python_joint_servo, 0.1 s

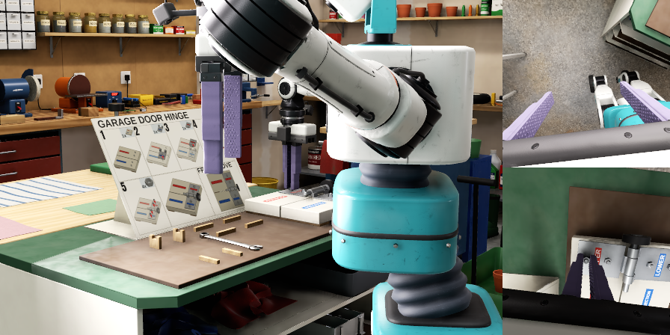R joints 55 97 -66 65 98 -81 92, 283 -726 64, 0 0 -100, -83 55 0, 12. L joints 127 58 -87 128 128 -104 75, 280 220 283, 0 0 -100, 0 -100 0, 128. Torso joints 383. Base. Camera 85 1201 437, 16 -97 -17, -99 -16 0
right.servo_j([0.959, 1.687, -1.158, 1.129, 1.713, -1.420, 1.604])
right.gripper.move(0.012)
left.servo_j([2.223, 1.018, -1.514, 2.239, 2.235, -1.817, 1.316])
left.gripper.move(0.128)
torso.move(0.383)
base.move(0.000, 0.000, 0.000)

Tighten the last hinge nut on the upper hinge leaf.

right.servo_j([1.051, 1.681, -1.231, 1.128, 1.693, -1.434, 2.121])
right.gripper.move(0.000)
